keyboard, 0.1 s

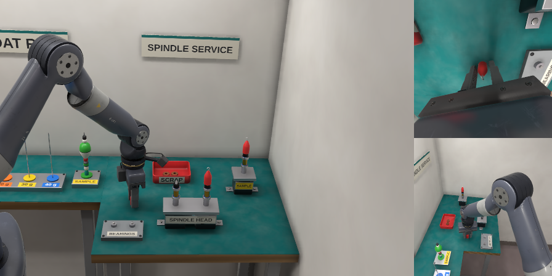R -165 905 1269, -1 100 0, 32 0 -95, 30. Base. Camera 921, 3 48 88, 100 -6 0

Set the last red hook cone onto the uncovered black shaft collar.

> a1 x30
